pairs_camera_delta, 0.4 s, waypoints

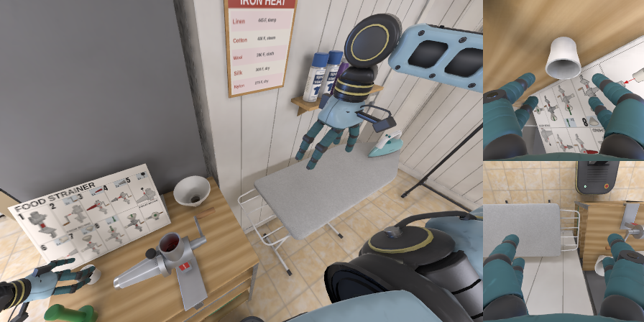R 205 -24 411, 0 74 67, -88 32 -35, 112, tips 19 -66 131, 19 66 131, -19 66 131, -19 -66 131. L -556 373 570, 16 24 96, -96 -19 21, 73, tips 18 45 131, 19 -45 131, -19 -45 131, -19 45 131. Base. Camera 748, 0 -74 -67

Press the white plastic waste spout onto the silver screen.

R: position x=+0 y=+0 z=+0 | L: position x=+1 y=+28 z=+25 rotation rx=+0.0 ry=-0.1 rz=-0.2 grip=-15 thumb thumb_x=+0 thumb_y=-9 thumb_z=+0 index index_x=+0 index_y=+8 index_z=+0 middle middle_x=+0 middle_y=+7 middle_z=+0 ring ring_x=+0 ring_y=-8 ring_z=+0 | base forward=+0 left=+0 turn_left=+0.0
